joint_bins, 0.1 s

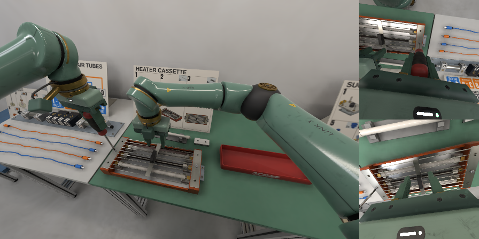R joints 97 5 -88 89 -129 112 65, 454 42 101, 0 0 -100, -30 -95 0, 45. L joints 99 45 -71 106 148 -138 -91, 474 213 203, 0 0 -100, 44 90 0, 29. Torso joints 283. Base. Head -8 43. Camera 171 -11 473, 73 -10 -68, -13 -99 0

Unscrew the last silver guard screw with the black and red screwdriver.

128 128 128 128 128 128 128 105 126 128 129 129 126 129 128 0 128 128 128 128 128 128
